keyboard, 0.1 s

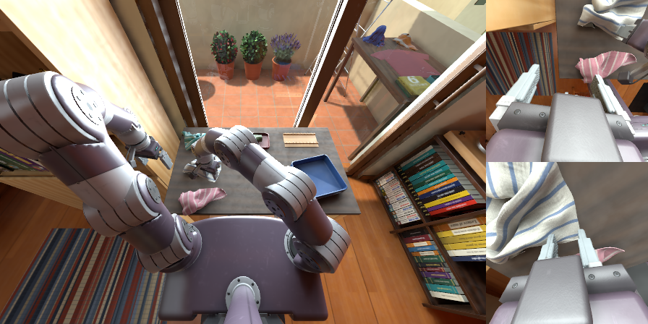R -159 729 386, 1 100 -1, 93 -1 -37, 38. L -341 546 342, -1 100 1, 98 1 -18, 94. Base. Head 0 57. Camera 760, 0 84 54, 100 0 0

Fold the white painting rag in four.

R> f4
